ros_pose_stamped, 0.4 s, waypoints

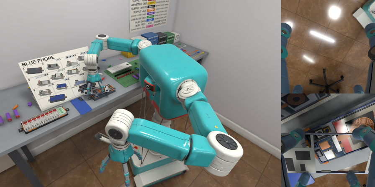R 434 -192 65, 0 0 -100, -67 75 0, 92, tips 0 -52 123, 53 0 123, 0 53 123, -53 0 123. L 423 413 155, 0 0 -100, 0 -100 0, 126, tips 0 73 123, 73 0 123, 0 -73 123, -73 0 123. Base. Camera 500 718 729, -31 -72 -62, -93 36 6
right_pose: {position: {x: 0.4337, y: -0.1923, z: 0.0652}, orientation: {x: -0.357, y: 0.934, z: -0.001, w: 0.001}}
right_gripper: {position: 0.0917}
right_thumb: {thumb_x: 0.0000, thumb_y: -0.0519, thumb_z: 0.1232}
right_index: {index_x: 0.0534, index_y: 0.0000, index_z: 0.1231}
right_middle: {middle_x: 0.0000, middle_y: 0.0532, middle_z: 0.1232}
right_ring: {ring_x: -0.0529, ring_y: 0.0000, ring_z: 0.1232}
left_pose: {position: {x: 0.4231, y: 0.4134, z: 0.1553}, orientation: {x: 1.000, y: 0.000, z: -0.001, w: 0.000}}
left_gripper: {position: 0.1261}
left_thumb: {thumb_x: 0.0000, thumb_y: 0.0727, thumb_z: 0.1231}
left_index: {index_x: 0.0728, index_y: 0.0000, index_z: 0.1231}
left_middle: {middle_x: 0.0000, middle_y: -0.0728, middle_z: 0.1231}
left_ring: {ring_x: -0.0728, ring_y: 0.0000, ring_z: 0.1231}
base: {forward: 0.0000, left: 0.0000, turn_left: 0.000}

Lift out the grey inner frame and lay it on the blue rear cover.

right_pose: {position: {x: 0.4606, y: -0.1779, z: 0.0643}, orientation: {x: -0.220, y: 0.975, z: -0.001, w: 0.004}}
right_gripper: {position: 0.0770}
right_thumb: {thumb_x: 0.0000, thumb_y: -0.0393, thumb_z: 0.1222}
right_index: {index_x: 0.0339, index_y: 0.0000, index_z: 0.1221}
right_middle: {middle_x: 0.0000, middle_y: 0.0332, middle_z: 0.1222}
right_ring: {ring_x: -0.0334, ring_y: 0.0000, ring_z: 0.1221}
base: {forward: 0.0002, left: 0.0000, turn_left: 0.000}
